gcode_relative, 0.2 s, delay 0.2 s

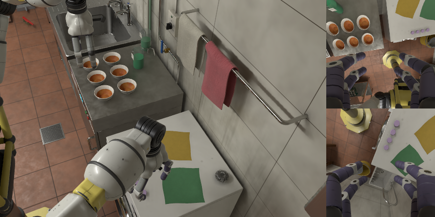R 743 -249 1119, -2 -1 -100, 83 56 -2, 111, tips 29 -74 234, 29 62 234, -29 62 234, -29 -62 234. L 566 355 1358, 0 0 -100, 0 -100 0, 115, tips 29 75 235, 29 -65 235, -29 -65 235, -29 65 235. Camera 607 -862 2262, 19 65 -74, 97 -24 4

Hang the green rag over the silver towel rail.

T1 G91 G1 X27.1 Y16.3 Z-36.1 A0.2 B0.2 C-8.5 S75.0
T1 M100 (thumb) 0.0 7.9 0.0
T1 M100 (index) 0.0 -7.4 0.0
T1 M100 (middle) 0.0 -7.4 0.0
T1 M100 (ring) 0.0 7.4 0.0
T2 G91 G1 X0.0 Y0.1 Z0.0 A0.0 B0.0 C0.0 S80.3
T2 M100 (thumb) 0.0 -8.4 0.0
T2 M100 (index) 0.0 7.3 0.0
T2 M100 (middle) 0.0 7.3 0.0
T2 M100 (ring) 0.0 -7.2 0.0
